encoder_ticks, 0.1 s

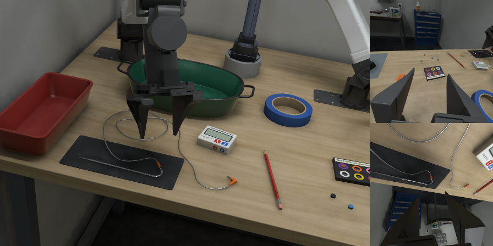R joints 25 26 85 41 87 -9, 481 -105 78, 41 25 -88, -56 83 -2, 61. L joints -69 -41 162 47 20 99, 264 347 142, 90 -26 -34, -30 -95 -7, 75. Camera 1186 64 579, -82 -14 -55, -23 97 10
2327,2339,3016,2510,3033,1944,61,1258,1584,3886,2582,2279,3174,75

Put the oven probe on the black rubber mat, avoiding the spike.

2327,2293,3010,2566,3030,1944,61,1258,1584,3886,2582,2279,3174,75
